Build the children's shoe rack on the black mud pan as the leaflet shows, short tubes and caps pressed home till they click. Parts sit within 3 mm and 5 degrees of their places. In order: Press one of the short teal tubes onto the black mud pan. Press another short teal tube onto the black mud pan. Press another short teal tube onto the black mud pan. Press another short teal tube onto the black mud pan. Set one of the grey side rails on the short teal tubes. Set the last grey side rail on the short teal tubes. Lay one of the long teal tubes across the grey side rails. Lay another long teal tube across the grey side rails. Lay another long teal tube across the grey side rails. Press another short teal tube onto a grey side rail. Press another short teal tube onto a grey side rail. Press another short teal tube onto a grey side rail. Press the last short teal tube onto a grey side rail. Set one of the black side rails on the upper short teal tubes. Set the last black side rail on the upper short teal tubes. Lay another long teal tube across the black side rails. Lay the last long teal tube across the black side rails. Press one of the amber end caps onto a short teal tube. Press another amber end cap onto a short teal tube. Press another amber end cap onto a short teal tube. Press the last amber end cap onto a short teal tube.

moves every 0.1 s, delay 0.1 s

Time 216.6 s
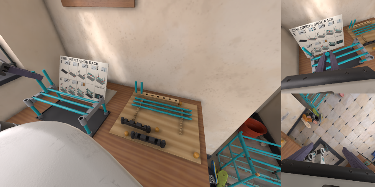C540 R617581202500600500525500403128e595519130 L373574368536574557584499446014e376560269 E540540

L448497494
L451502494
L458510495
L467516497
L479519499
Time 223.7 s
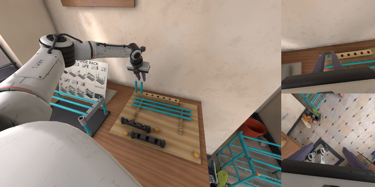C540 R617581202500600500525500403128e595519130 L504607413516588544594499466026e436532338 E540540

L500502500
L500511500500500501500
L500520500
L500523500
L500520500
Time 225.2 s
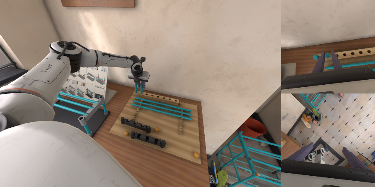C540 R617581202500600500525500403128e595519130 L504622413516588544594500466026e439537339 E540540

hold
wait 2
L500499500
L500490500
L500479500
L499472499
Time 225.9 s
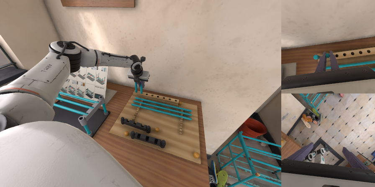C540 R617581202500600500525500403128e595519130 L504620413516588544594500466015e438536339 E540540

L496469497
L488467491500499500500
L479466484500497500500
L471468478500496500500e464490487
L465473474499496500500e460492483
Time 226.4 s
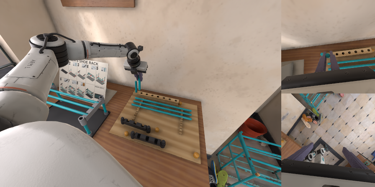C540 R617581202500600500525500403128e595519130 L499603409515588545595500468015e428531336 E540540

L461478471499496500500
L460481469499496501500
L459484469499496501500
L459486469499496500500
L459487469499496500500
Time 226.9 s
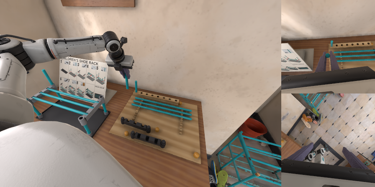C540 R617581202500600500525500403128e595519130 L478590394512588546597500475015e405532325 E540540

L458487469499496501500
L459488469499496501500
L461489470499496501500
L465490474499496501500e484523475
L471493478499497500500
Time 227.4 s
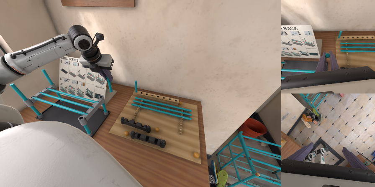C540 R617581202500600500525500403128e595519130 L456583377509588547598500482015e389545308 E540540

L478498483499498500500
L483501488499498501500
L491501494
L497501498
hold
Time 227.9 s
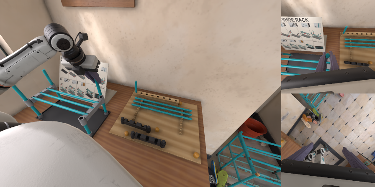C540 R617581202500600500525500403128e595519130 L445581369507588546599500486015e384553299 E540540

hold
L501505501
L501510502
L500511502
L500511500
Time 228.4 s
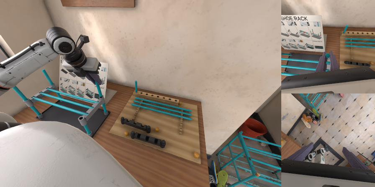C540 R617581202500600500525500403128e595519130 L445584370506589546599500486015e384553299 E540540

L500511499
L500511500
L500511501
L500510500e498504496
L500510500e499507496
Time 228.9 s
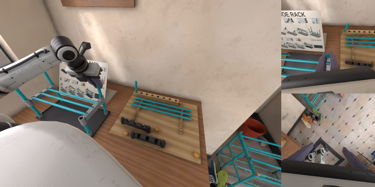C540 R617581202500600500525500403128e595519130 L445590370506589546599500486015e383554297 E540540

L500513500500500500500e499505496
hold
hold
hold
L500506501500500500500
L500501501500500500512
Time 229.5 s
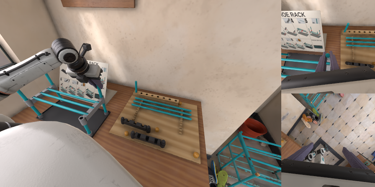C540 R617581202500600500525500403128e595519131 L445591370506588547599501486014e383555297 E540540

L500500501
hold
hold
L500498500
L500488500
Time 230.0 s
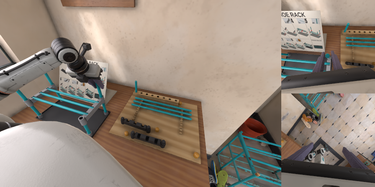C540 R617581202500600500525500403128e595519130 L445590370506588547599501486026e383555296 E540540

L500477500
L501472501
L504472504
L513483512498502501500
L523497522496503501500
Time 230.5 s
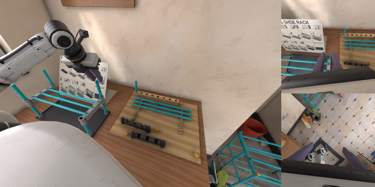C540 R617581202500600500525500403128e595519130 L447578371506588547599500486026e385551301 E540540

L530508529494503501500
L534512532494504501500
L535514534495505501500
L535515535495504501500
L536516534495504501500e538475529
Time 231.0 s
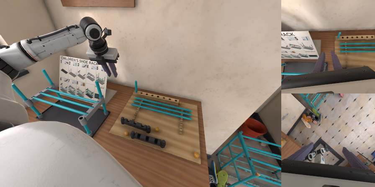C540 R617581202500600500525500403128e595519130 L464583388507593536598501478026e397537318 E540540

L536516534495504501500
L535516535496504501500
L534520533496505501500
L532523532496505501500
L530525529496504500500
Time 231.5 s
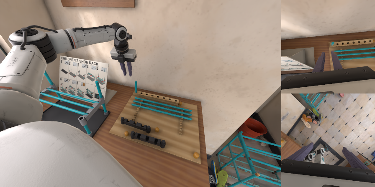C540 R617581202500600500525500403128e595519130 L483593406507596526596501471026e423527333 E540540

L524526524497503500500
L517526518498502501500
L510524511
L505519506500501500500
L501511503
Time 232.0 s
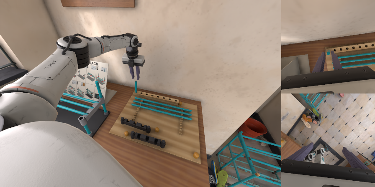C540 R617581202500600500525500403128e595519130 L493607415507598520594500467026e447533339 E540540

hold
hold
hold
L500510500e501502500
L500521500e502506500
